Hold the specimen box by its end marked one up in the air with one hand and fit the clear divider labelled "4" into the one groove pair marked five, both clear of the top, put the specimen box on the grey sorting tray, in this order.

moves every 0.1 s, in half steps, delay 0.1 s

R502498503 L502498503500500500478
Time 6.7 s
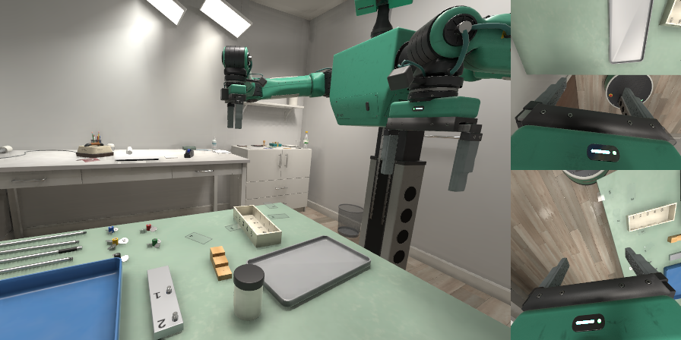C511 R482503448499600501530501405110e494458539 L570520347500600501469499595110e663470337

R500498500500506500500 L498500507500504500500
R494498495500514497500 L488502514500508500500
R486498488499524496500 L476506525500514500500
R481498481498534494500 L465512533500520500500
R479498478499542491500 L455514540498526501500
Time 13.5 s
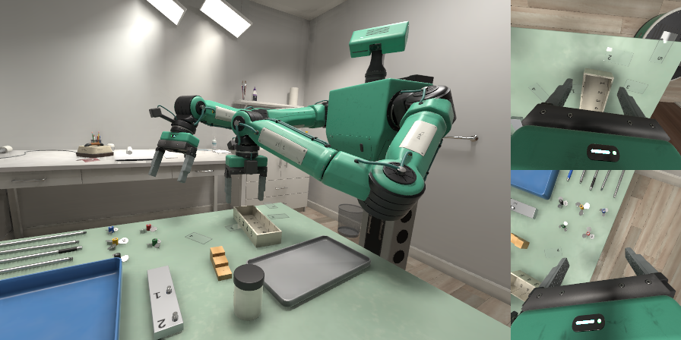C511 R440538405478590463414500551110e504494504 L496555411500600500593500537088e571528364

L506538505503500500500e508488484
L505542504e508490487
L502540503e505498494
L501530502
R502498503 L501516502
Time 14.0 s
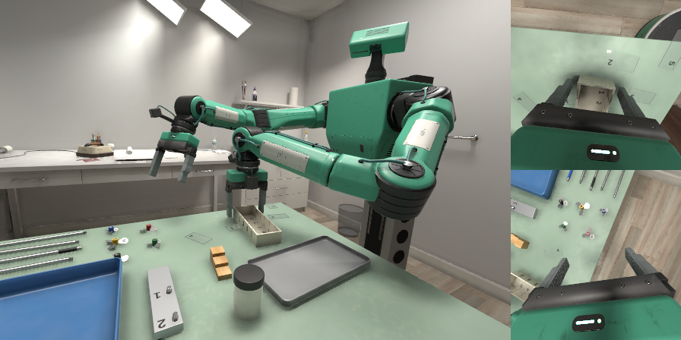C511 R440538405478590463414500551110e504495504 L497565412500600501593500537088e573526360

L501504502
hold
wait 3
L501498504
hold
hold
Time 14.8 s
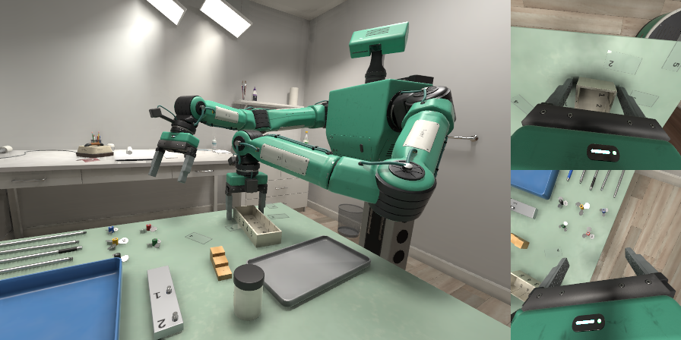C511 R440538405478590463414500551110e504495504 L497567412500600501593500537088e573527360

hold
L501498502500500500460
L501498502500500500460
L501498502498500501460
L501498502498500501460
L501498502500500500490
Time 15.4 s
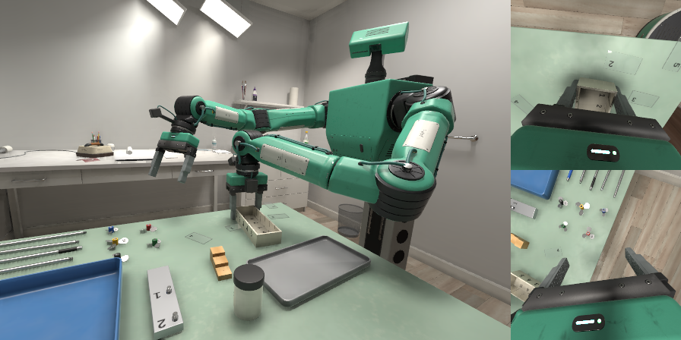C511 R440538405478590463414500551110e504495504 L497567412500600500593500537064e573527360

L501498502500500500490
L502498503500500500490
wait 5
R506500501498500501466 L501480502
R509502499 L501460502
R514504495500500500500 L502434499499494498500e483452487
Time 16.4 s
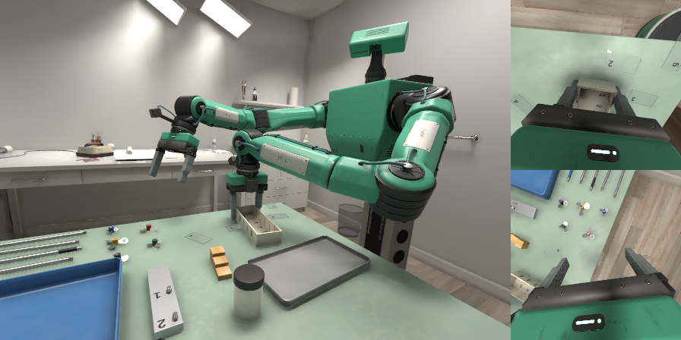C511 R440538405477590462414500551109e504495504 L497566412500600501593500537064e573526360

R517506493 L507418492496488498500e479426478
R521510487 L514428475494472495500e489416468
R524514485 L522452462492454493500e501416464
R526514481 L524472455491446491500e510438470
R529516479 L526484454491444491500e513456478
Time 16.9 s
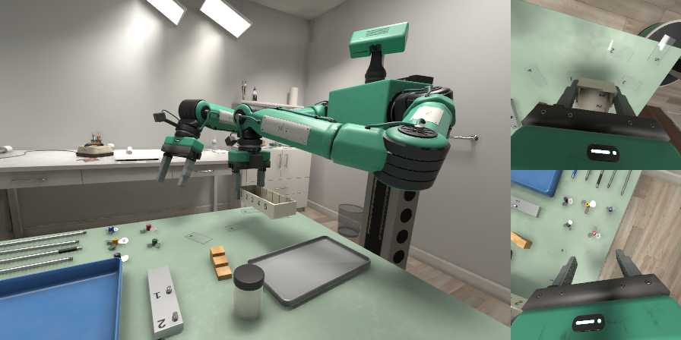C511 R445541401477590462414500551076e505497503 L499549406503600497582499557064e571508353

R532516479 L526490454493444490500e513462481
R533516478 L524490455493446490500e513470483
R532518476 L525490457493446488500e514472485
R531518478 L527488458495446489500e518476484
R533518478 L527488458496446488500e518474484
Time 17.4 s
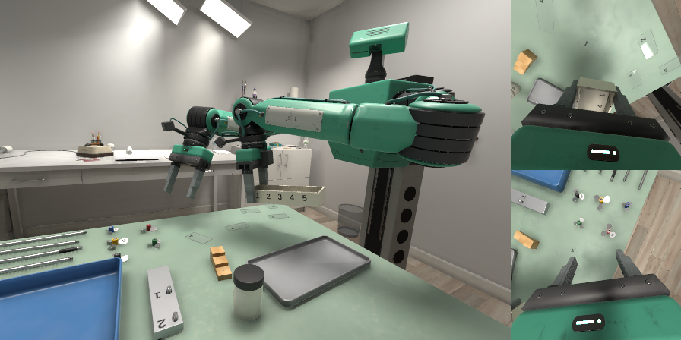C511 R452547394477590462414500551076e507500498 L506546393515599495542499591064e576497346

R535518477 L528488457498444487500e518472484
R532518476 L527488458498446487500e519480486
R531518478 L525488460501446487500
R532518479 L524490462501446487500
R530518480 L526490461503444488500
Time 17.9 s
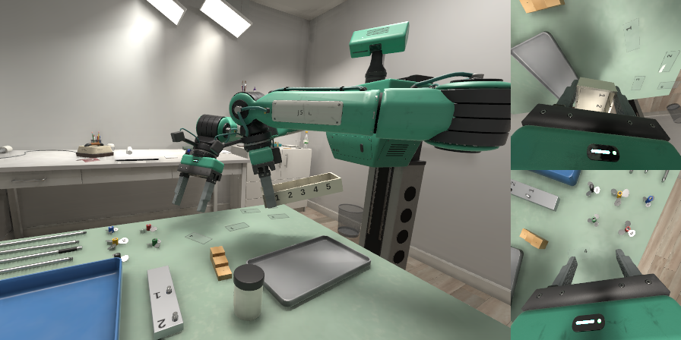C511 R461552387477590462414500551076e511502493 L513544381528596504490499600064e583492341

R529514482 L523488461505444489500
R524510485 L523488461505446489500
R521510487 L521488465505450489500
R517508490 L519490469506452491500
R512506493 L515492477504462492500e523496491
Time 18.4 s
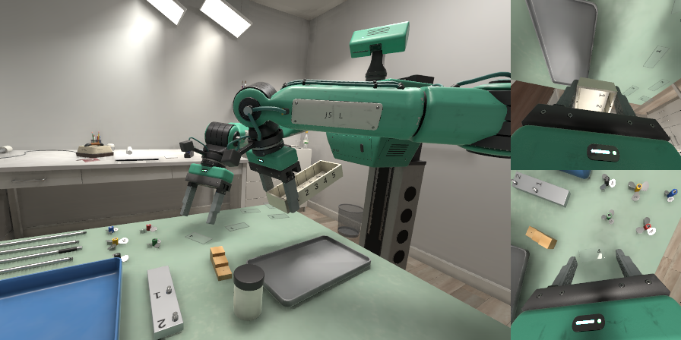C511 R467557381477590462414500551076e515504489 L518541370531592523441499581064e593493337

R510502497 L511494485504476495500
L505494494502488496500
hold
L500498503500500500500
R502498503
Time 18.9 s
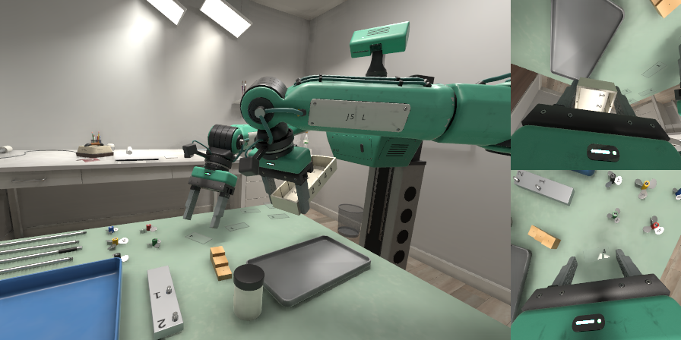C511 R469558380477590462414500551076e516505488 L521541365530590532426501567064e597492335

R502500503
R503508500 L502496503
R502518499
R503528500
R502532503
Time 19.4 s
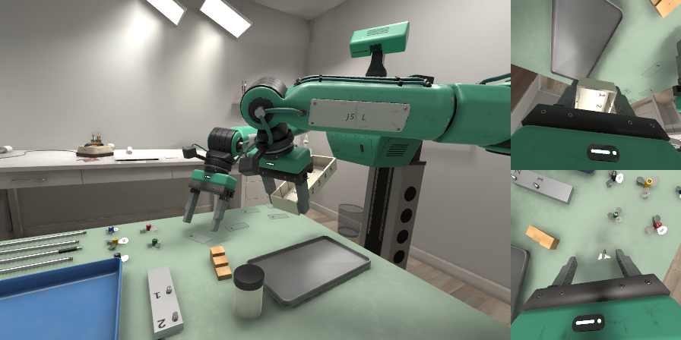C511 R469561379478590462414500551076e517505486 L521541365529590532426500567064e597492335

R502524503500498500500
R502514503
R502504503
hold
hold
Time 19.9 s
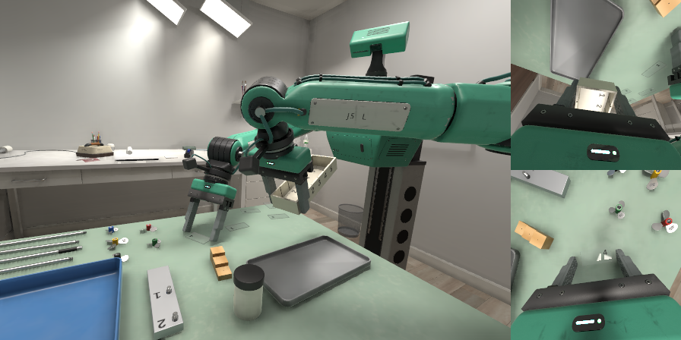C511 R469566379477590462414499551076e519508485 L521540365529590532426500567064e597492335

R502504503499500498460
R502504503499500498460
R502504503499500498460
R502504503499500498490
R503498508499498498490
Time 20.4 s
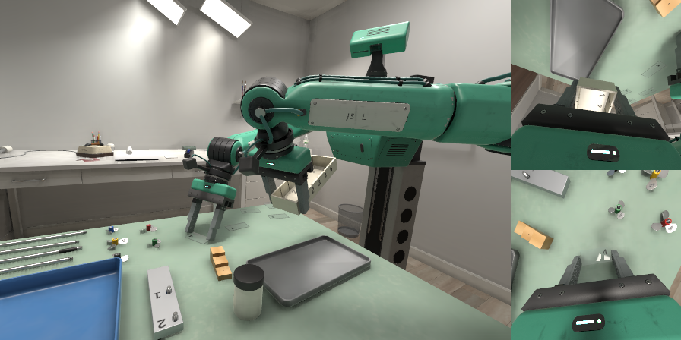C511 R469566379477590462414499551059e519508485 L521541365529590532426500567064e597492335

R506488518499492498490
R508484539499482498500
R513486565500468500500
R519492583500458500500
R520494589499454498500
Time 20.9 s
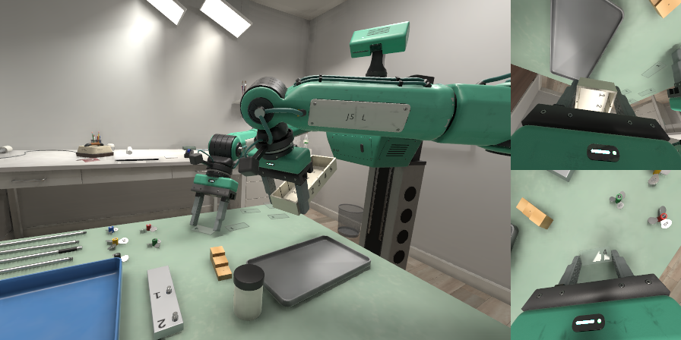C511 R471564389484590459406499534059e511510497 L521541365529590532426500567064e597492335

R519496587499452498500
R518496586500454500500
R516502570502464499500
R511512546500476497500
R508514524500486500500
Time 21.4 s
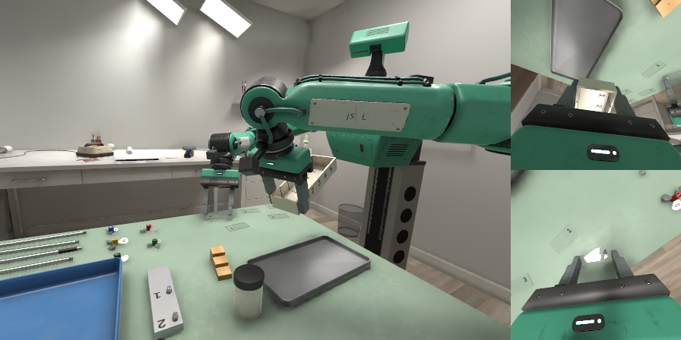C511 R476565409500590456400499499059e502515523 L521540365529590532426500567064e597492335

R503506510500496500500
hold
hold
hold
R501498502500500500515
hold
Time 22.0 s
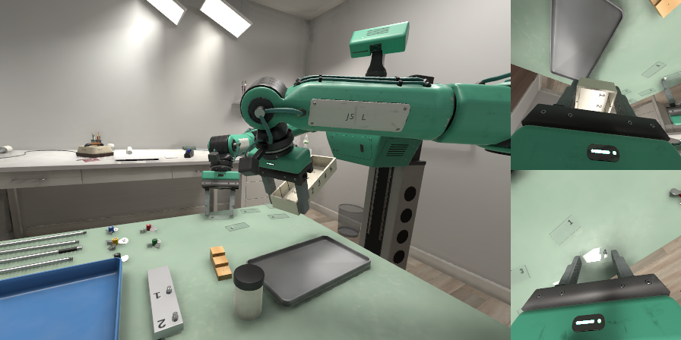C511 R477567412503590456400500493059e502516525 L521541365529590532426500567064e597492335

R500498503
hold
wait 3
R503494500506500501500
R502492496516500501500
R503496490528500502500
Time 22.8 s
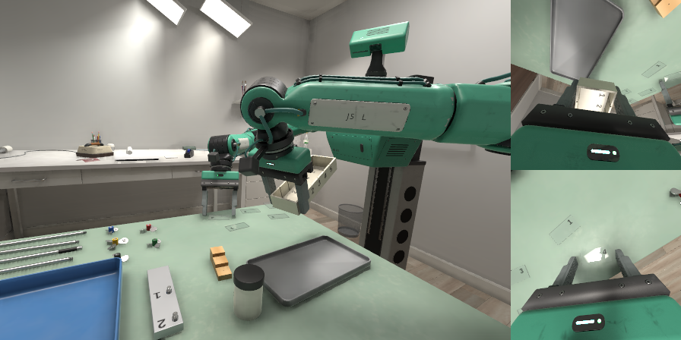C511 R477566412503591458400500493074e502516524 L521541365529590532426500567064e597492335

R505502486540500503500
R505502484544500505500
R505502486542500504500
R504504492532500504500
R503506498517500503500
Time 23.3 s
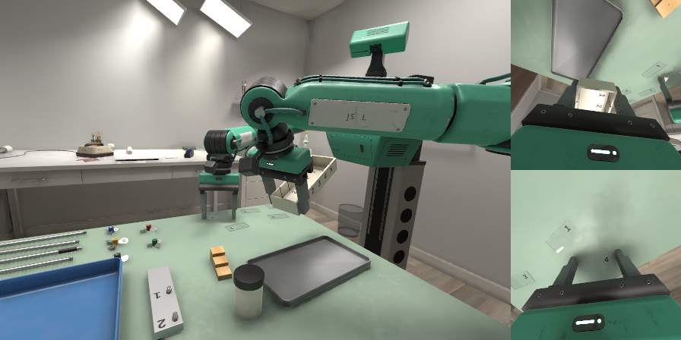C511 R477567407501600492400501493074e508505500 L521541365529590532426500567064e597492335

R501504502507500502500
hold
hold
R502502503499500498460
R502502503499500498460
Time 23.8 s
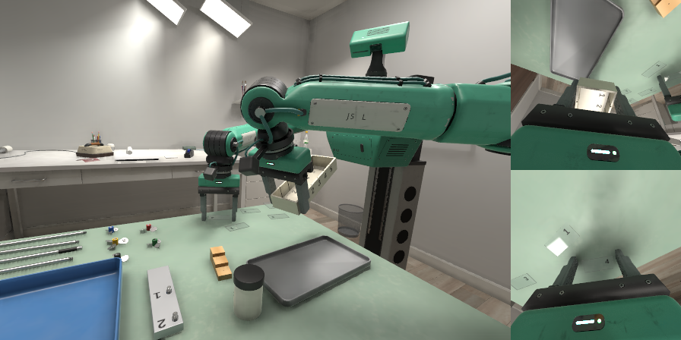C511 R477567407499600500400499494073e511503493 L521541365529590532426500567064e597492335

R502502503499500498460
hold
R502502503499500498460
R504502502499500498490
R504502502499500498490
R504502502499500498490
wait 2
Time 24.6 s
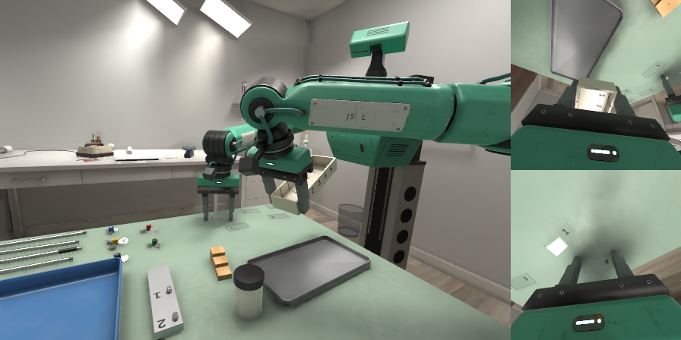C511 R476567407499600500400499494059e511503493 L521541365529590532426500567064e597492335

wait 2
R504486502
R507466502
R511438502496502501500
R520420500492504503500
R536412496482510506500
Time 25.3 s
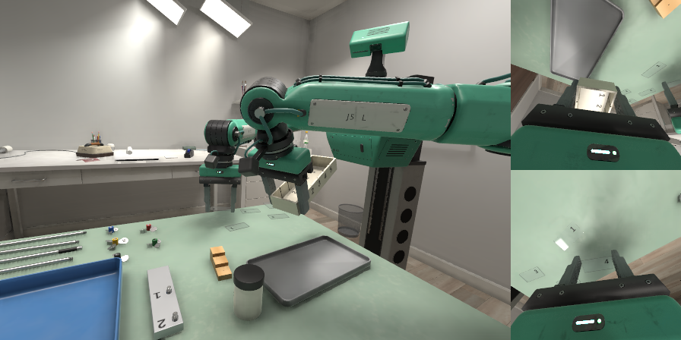C511 R478558406499600498400499495059e509500495 L521541365529590532426500567064e597492335

R553416491474516509500e471492551
R562418490470520510500
R565420487469520508500
R563422488469520508500
R565420490470520510500
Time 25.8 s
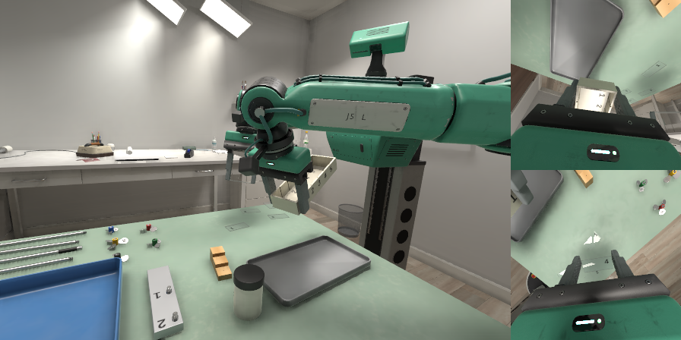C511 R492538403489597477401491510059e502496509 L521540365529590532426500567064e597492335

R563418488468520511500
R565418487468520511500
R566424489467520509500
R568424488467522509500
R571426485465522510500
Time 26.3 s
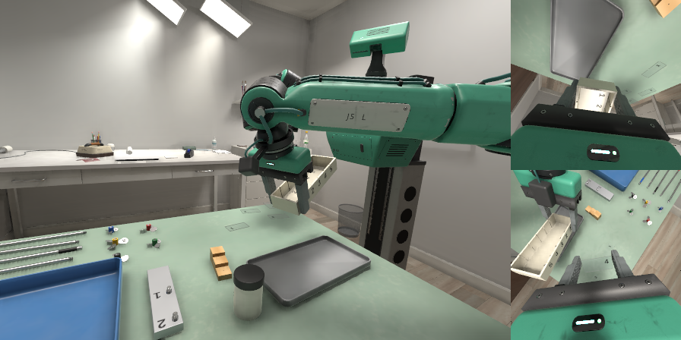C511 R509516399473584452406488532059e499491513 L521541365529590532426500567064e597492335

R575432480462524513500e516494461
R580446474461526514500e524506448
R584460469459526515500e535510432
R581482465461526514500e536490431
R571502465464524512500e536462437
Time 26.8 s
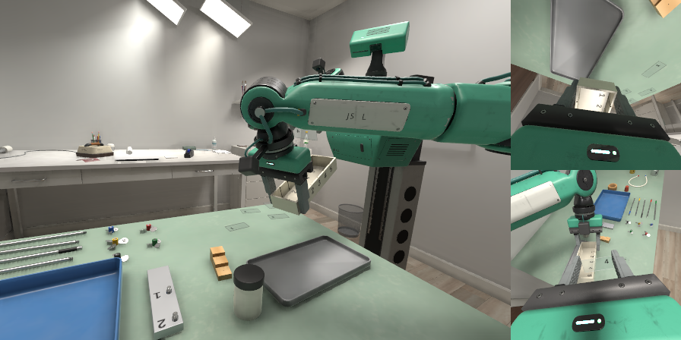C511 R532500391448555434419494559059e505490501 L521541365529590532426500567064e597492335

R543518474476516508500e525454457
R512526486490506503500e513462481
R498520497
R498504501500500500500
R502498503
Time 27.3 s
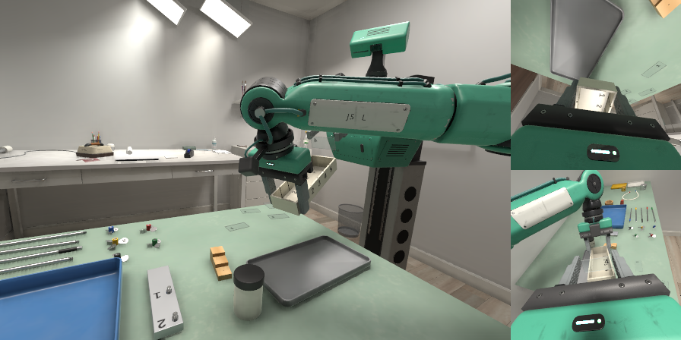C511 R539505386440542433426500567059e510481491 L520541365529590532426500567064e597492335

hold
R502498503
hold
R498498504
R498498504
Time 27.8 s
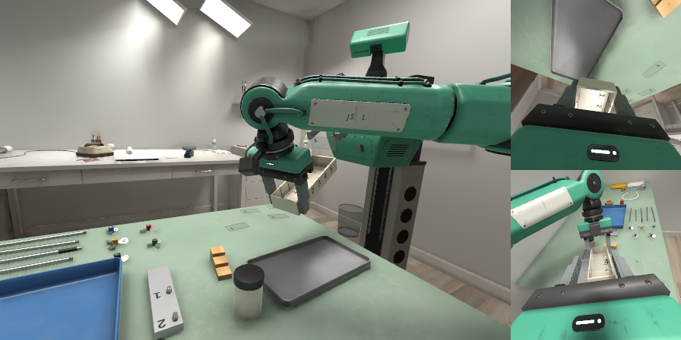C511 R539505386439542433426500567059e510481491 L521541365529590532426500567064e597492335

hold
hold
R495512496496500495500
R486524491492500493500
R485528489494498495500
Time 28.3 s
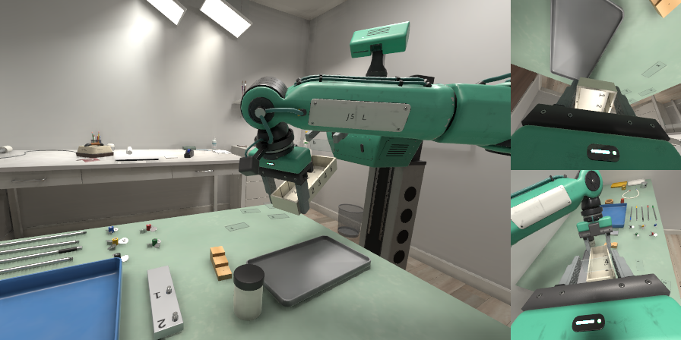C511 R538507385440542432426503567059e510482492 L521541365529590532426500567064e597492335

R490524493495498496500
R496516498
hold
hold
hold
hold
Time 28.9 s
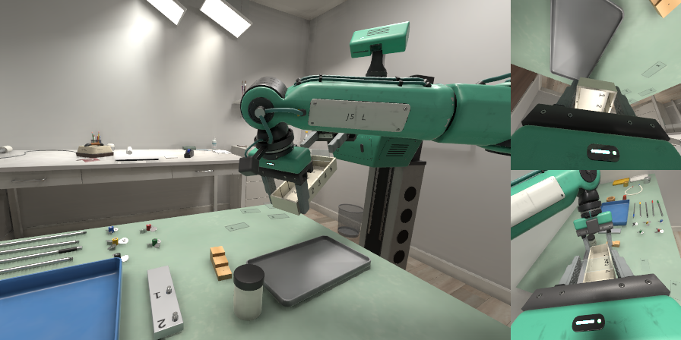C511 R536511383442542430425506566059e509487493 L521541365529590532426500567064e597492335

hold
R501496502
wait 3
R502500503
R505504504502500499500
R504504502
R500502500
R498502501
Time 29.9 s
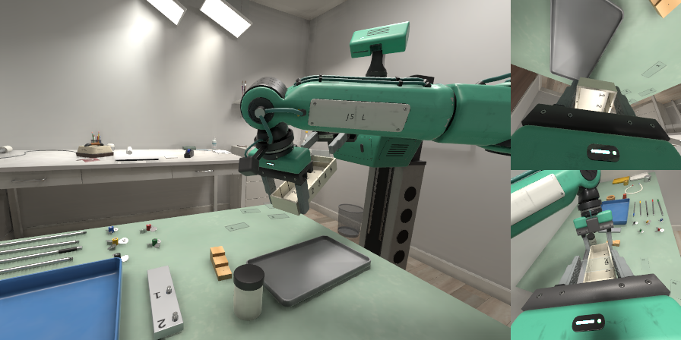C511 R536512383442543431425506566059e509487493 L521541365529590532426500567064e597492335

R498502501
hold
R498500501
R500502503
R501502504
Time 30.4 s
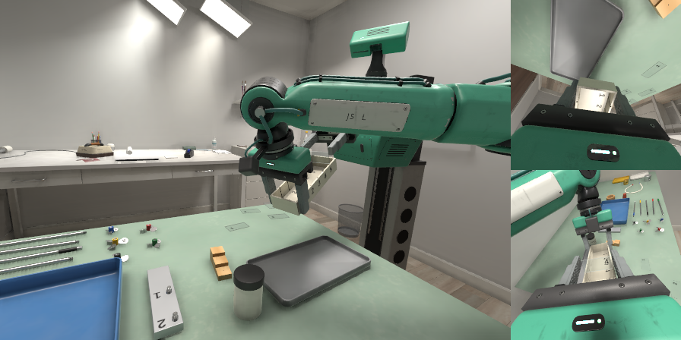C511 R535513383442543431425506566059e509488493 L521541365529590532426501567064e597492335

R501502504500502500500e502486496
R501502504501504502500e504474492
R501500502502504503500e504474492
R501502502502504503500e506482491
R502502503e504488492
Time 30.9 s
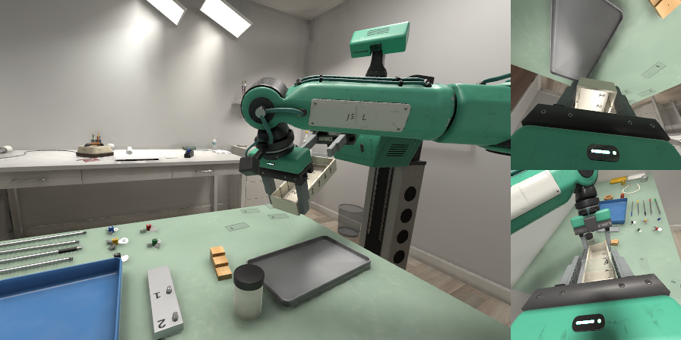C511 R535513383440543432427505568059e510483492 L521541365529590532426501567064e597492335

R504500505501498502500
R504498505501498502500
R502498503
hold
hold
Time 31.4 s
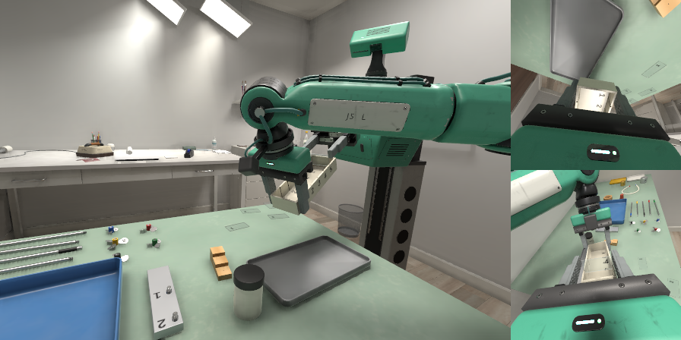C511 R536514383439543433427503568059e510481491 L521541365529590532426500567064e597492335

hold
R504500505
R504504505501500502500
R505506504
R505506504501498502500
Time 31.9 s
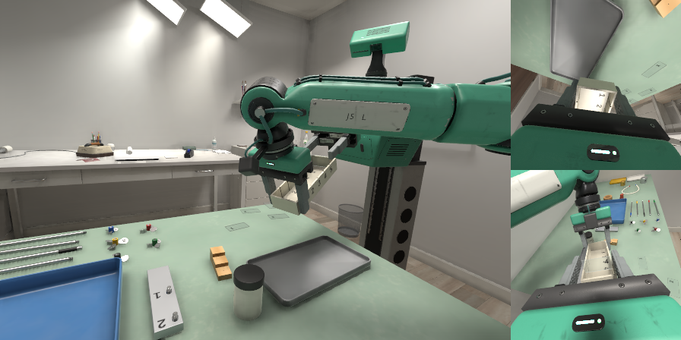C511 R536515383439543433427502568059e510482491 L521541365529590532426500567064e597492335

R505506506500498503500 L501498502500498500500
R505506506
R506506505501500502500 L502496503
R505506504
R502502503501498502500
